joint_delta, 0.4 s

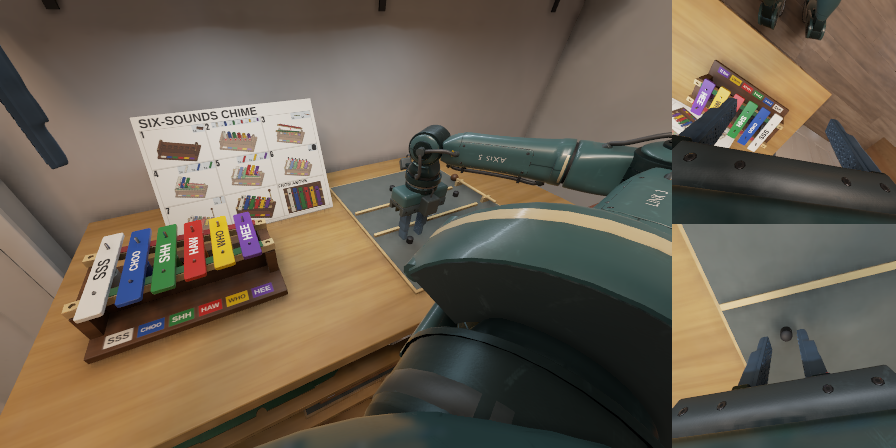R joints 82 108 -89 111 -90 84 27, 271 -535 44, 0 -1 -100, -40 -91 1, 32. L joints 144 11 -102 82 -38 98 -111, 352 -2 369, 0 0 -100, 0 100 0, 110. Torso joints 341. Base. Head -48 38. Camera 87 -64 441, 52 -59 -62, -75 -67 0

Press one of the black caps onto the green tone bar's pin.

R482496472492490457497500 B500500500 E501500
